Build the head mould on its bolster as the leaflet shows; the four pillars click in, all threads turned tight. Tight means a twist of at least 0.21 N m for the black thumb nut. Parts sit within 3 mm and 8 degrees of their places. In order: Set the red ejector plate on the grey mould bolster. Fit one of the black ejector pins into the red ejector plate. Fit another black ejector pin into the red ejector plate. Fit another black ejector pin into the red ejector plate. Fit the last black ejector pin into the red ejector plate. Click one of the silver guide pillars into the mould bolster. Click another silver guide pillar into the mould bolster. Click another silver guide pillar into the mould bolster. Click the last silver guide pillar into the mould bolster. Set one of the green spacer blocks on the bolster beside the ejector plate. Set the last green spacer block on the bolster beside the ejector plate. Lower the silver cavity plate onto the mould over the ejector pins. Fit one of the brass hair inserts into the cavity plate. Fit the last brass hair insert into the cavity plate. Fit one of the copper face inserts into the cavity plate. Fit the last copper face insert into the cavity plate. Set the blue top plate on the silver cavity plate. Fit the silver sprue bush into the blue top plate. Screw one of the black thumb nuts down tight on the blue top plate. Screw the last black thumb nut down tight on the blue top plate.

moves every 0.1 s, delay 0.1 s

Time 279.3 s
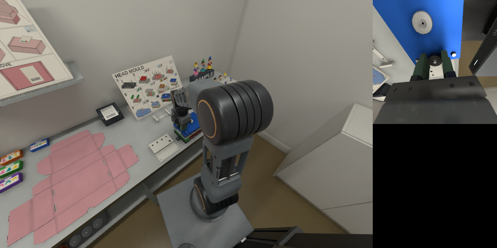C550 R495632351500600499550500414029e520539283 E473549

R499500499500556500500
R499500499500556500500
R500500500500493500500
hold
hold
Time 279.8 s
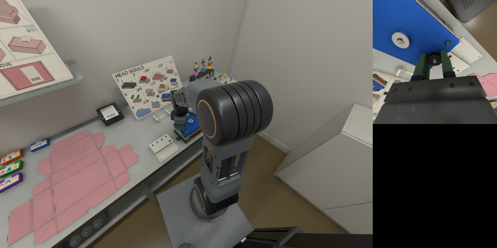C550 R494632351500600499503499400027e520539283 E473549

hold
hold
R501500500500499500513
hold
hold
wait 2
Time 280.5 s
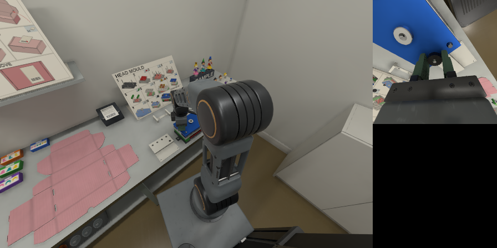C550 R495632351500600499507499400034e520539283 E473549

hold
R500499500
R500495500
R500490500500500500540
R501480499500500500540
R502471497500500500540
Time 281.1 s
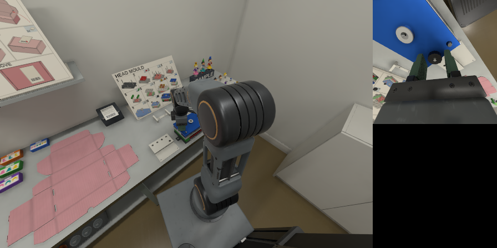C550 R495630351500600500508500400040e520538282 E473549

R507465492500500500540
R511464487500500500540
R513470485500500500535
R512478485
R509486489
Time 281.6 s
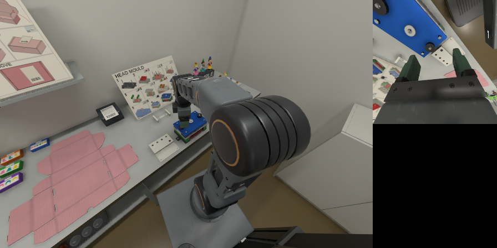C550 R499613347500600500508500400077e525537270 E473549

R506491493
R503496497
R501499499
hold
hold
